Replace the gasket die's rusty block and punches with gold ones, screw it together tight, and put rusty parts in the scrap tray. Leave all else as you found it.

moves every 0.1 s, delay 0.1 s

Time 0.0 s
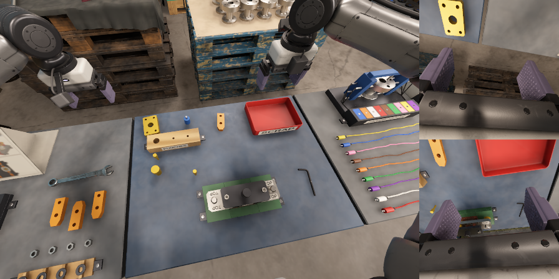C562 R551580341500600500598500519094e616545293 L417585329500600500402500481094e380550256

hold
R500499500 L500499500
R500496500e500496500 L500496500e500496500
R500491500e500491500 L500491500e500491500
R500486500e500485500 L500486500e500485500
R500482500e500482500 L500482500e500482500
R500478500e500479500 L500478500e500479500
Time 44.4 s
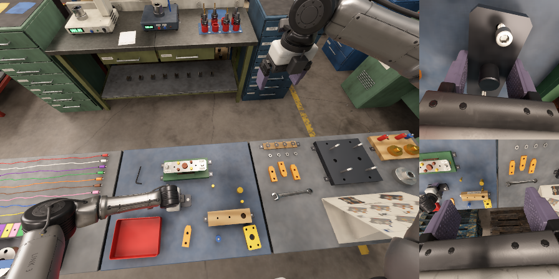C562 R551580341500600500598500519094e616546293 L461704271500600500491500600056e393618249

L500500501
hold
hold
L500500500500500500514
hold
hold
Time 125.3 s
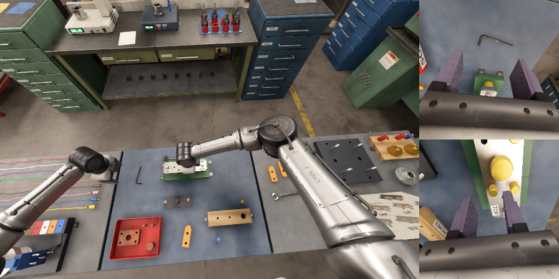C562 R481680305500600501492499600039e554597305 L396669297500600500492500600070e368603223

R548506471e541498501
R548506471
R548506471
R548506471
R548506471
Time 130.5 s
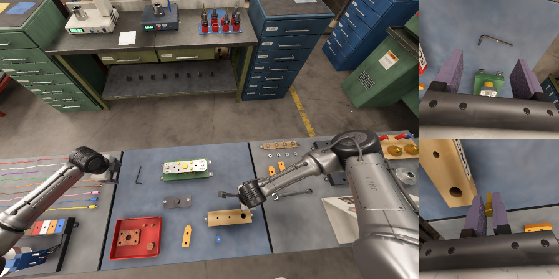C562 R538683271500600500492500600013e606600295 L396669297500600500492500600070e368603223

R456487520
R450493523
R449494524
R450494524e454497513
R449494524e454496511
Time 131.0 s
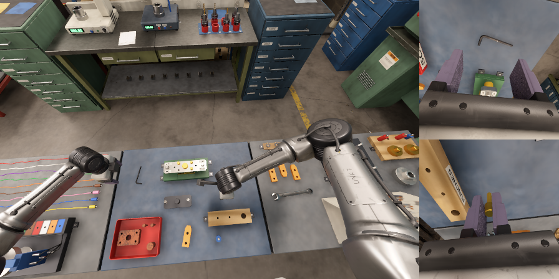C562 R514677282501600500492500600013e588598303 L396669297500600500492500600070e368604223

R449494524e455497508
R450494524e456499505
R450494524e456498503
R449494524
R449494524
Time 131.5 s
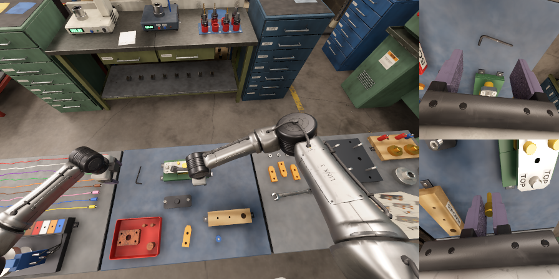C562 R488674294501600500492500600013e565596306 L396669297500600500492500600070e368603223

R450494523
R452496522
R457500520
R470509514
R484517508
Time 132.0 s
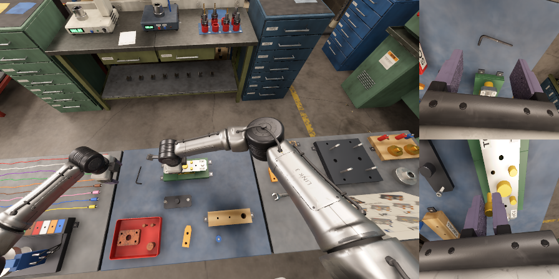C562 R463672306500600500492500600013e542597303 L396669297500600500492500600070e368603223

R495520503
R499517501e495507495
R501510500
hold
hold
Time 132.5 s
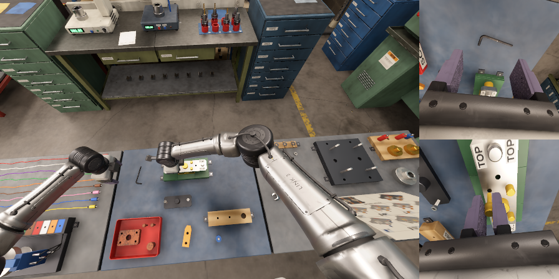C562 R461680307500600500492500600013e536602300 L396669297500600500492500600070e368603223

hold
R500502501
R500504501
R500505500
R500504500
R500503500
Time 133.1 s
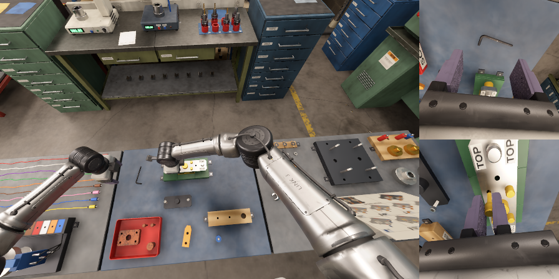C562 R461681307500600500492500600013e535602299 L396669297500600500492500600070e368604223

R500503500
R500503499
R500503500
hold
hold
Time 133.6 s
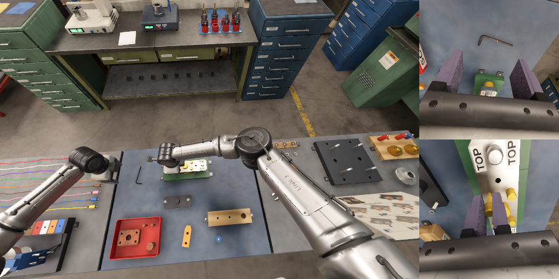C562 R461683307500600500492500600013e535603299 L396669297500600500492500600070e368604223

hold
R500505500
R500510500
R501512500
R501511500
R501510500
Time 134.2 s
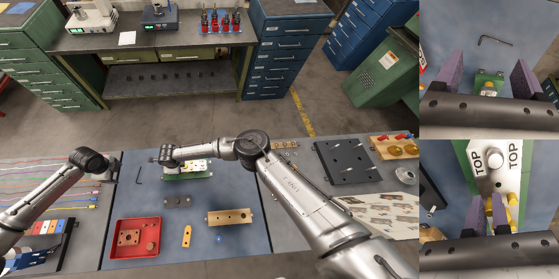C562 R461686307500600500492500600013e534605297 L396669297500600500492500600070e368604223

R501507500
R501504501
hold
hold
R501501500500500500510 L500500500500500500503
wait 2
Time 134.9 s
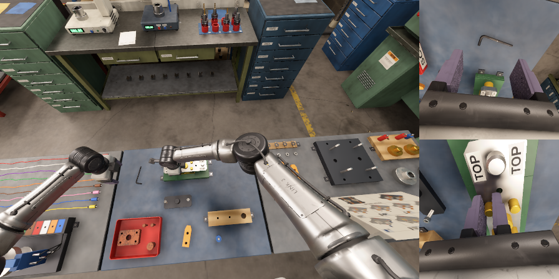C562 R461689307500600500492500600013e534607296 L396669297500600500492500600070e368604223

hold
hold
hold
R499498500 L502500500
R499489500 L510503496
R502479501 L520506492
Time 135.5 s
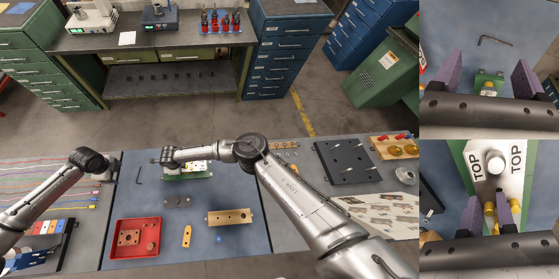C562 R461689307500600500492500600023e534607296 L396669297500600500492500600073e368604223

R513473503e517481515 L532509487
R526473505e529479518 L541512484
R541480508e542482518 L547514482
R551488510e550487515 L550514481
R556493511e552488512 L550514481
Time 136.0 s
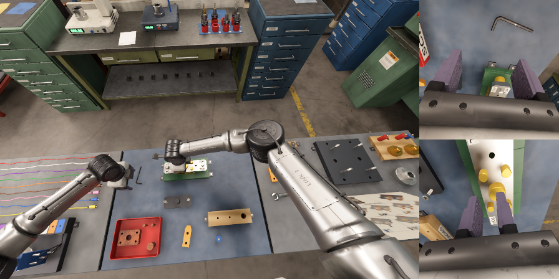C562 R471677309500600500492500600023e546599303 L413674290500600500492500600073e371609223

R556492511 L549513481
R556492511 L549513481
R556492511 L549514480
R556493511 L549514481e521522510
R555493511 L548514481e524522510
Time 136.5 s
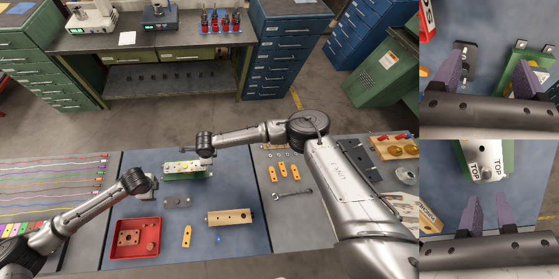C562 R500673315500600500492500600023e574593307 L439681280500600500492500600073e379620226

R553493511 L546515483e525523509
R550493510 L540517484
R539495507 L527518489
R526496505 L513516494
R511499503e509493498 L503510498
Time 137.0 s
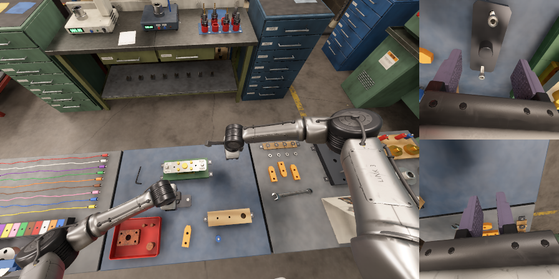C562 R526669320500600500492500600023e597587303 L460689272500600500492500600073e391631230

R503500501e502496500 L500503500
hold
hold
L500509500
R500500500 L500518500
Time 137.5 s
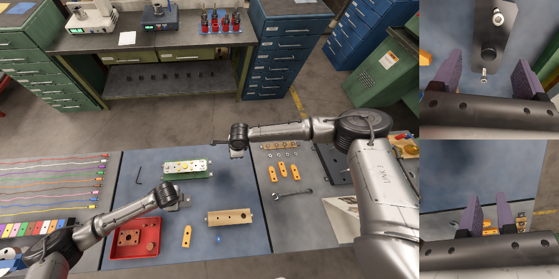C562 R529669321500600500491500600023e600586302 L462692271500600500492500600073e392632230

L500524500
L501524500500499500500
L500522500
L500518500
L500511500
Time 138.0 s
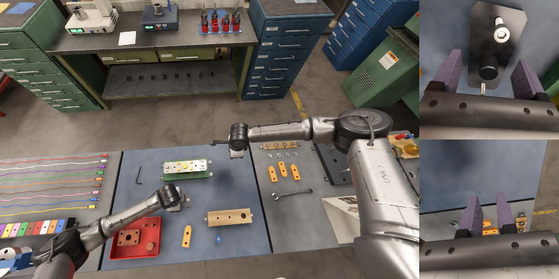C562 R529669321500600500492500600023e600586302 L462703271500600500491500600073e395635229

L500504500
hold
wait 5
L500500500500500500460
L500500500500500500460
L500500500500500500460
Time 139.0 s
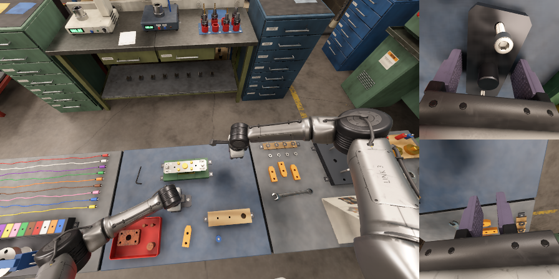C562 R529669321500600500492500600023e600586302 L462706271500600500491500600073e396636228

hold
L500500500500500500460
L500500500500500500460
L500500500500500500490
L500500500500500500490
L500495500500500500490
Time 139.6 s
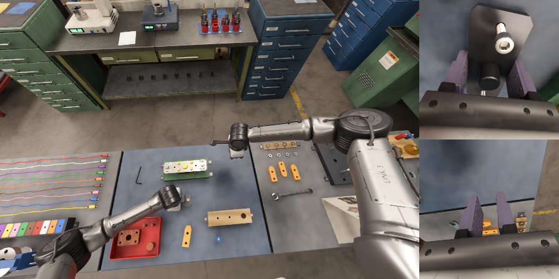C562 R529669321500600500492500600023e600586302 L462706271500600500491500600056e396636228

L500485500
L500475501
L500468502
L500465501
L500464501
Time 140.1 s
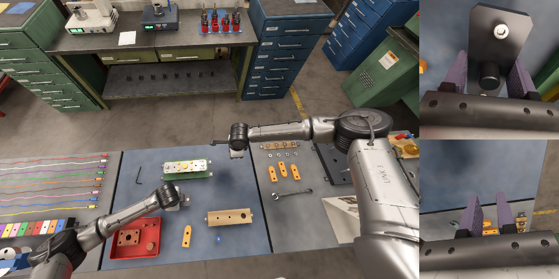C562 R529669321500600500492500600023e600586302 L462696271500600500491500600056e394634229

L499466501
L500467501
L501469507
L504471518
L507478534
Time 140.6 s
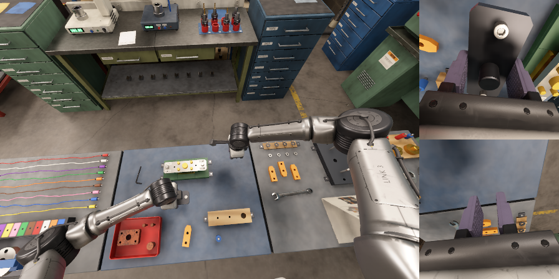C562 R529669321500600500492500600023e600586302 L462680273500600500491500600056e391629232

L509488546
L511495552
L511497553
L510497552
L510498550
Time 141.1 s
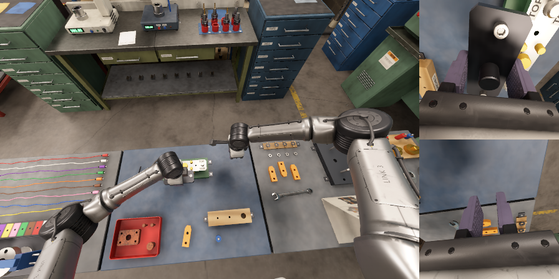C562 R529669321500600500492500600023e600586302 L467676297500600499491501600056e400627247

L508501541501501500500
L505505527
L502506514
hold
L500499501
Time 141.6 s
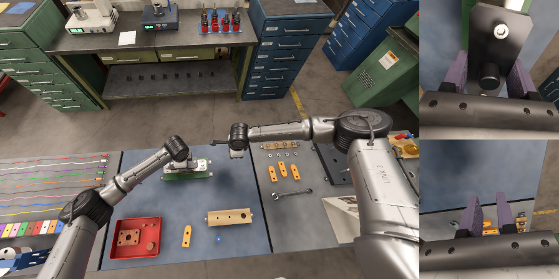C562 R529669321500600500492500600023e600586302 L470678312500600500492500600056e410625256

hold
hold
L500503500
L500508501
L500510500
L500508501
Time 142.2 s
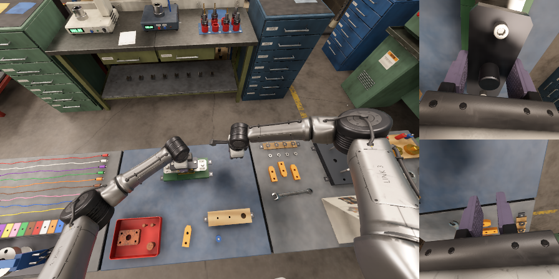C562 R529669321500600500492500600023e600586302 L470681312500600500492500600056e411626256

L499506501
L500505501
L500502501
hold
hold
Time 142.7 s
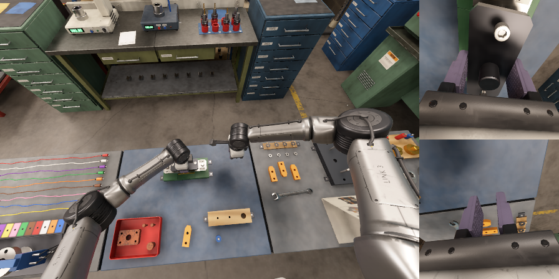C562 R529669321500600500492500600023e600586302 L470685312500600500492500600056e412628255

hold
L500500500500500500510
hold
hold
hold
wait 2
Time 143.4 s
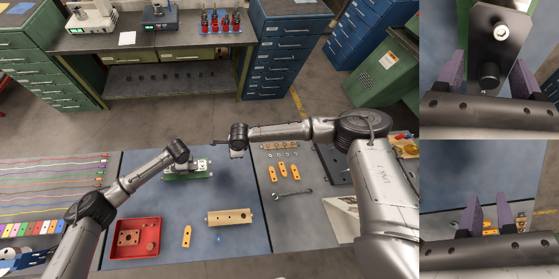C562 R529669321500600500492500600023e600586302 L470685312500600500492500600066e412628255

L501500500
L508496501
L516492501
L522491502
L524493502
L523496502
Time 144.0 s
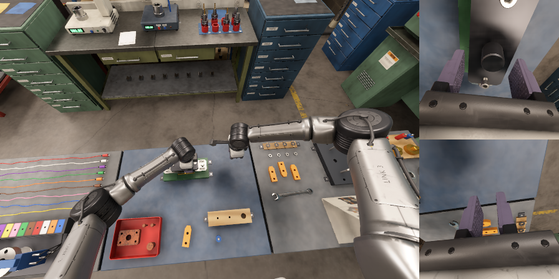C562 R529669321500600500492500600023e600586302 L477682313500600500492500600066e416628257

L520499501
L511501501
hold
hold
hold
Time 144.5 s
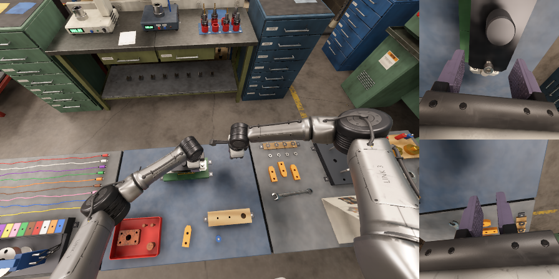C562 R529669321500600500492500600023e600586302 L483682313500600500492500600066e422628260

L500500499500500500460
L500500499500500500460
L500500500500500500460
hold
L500500500500500500460
L500500500500500500460
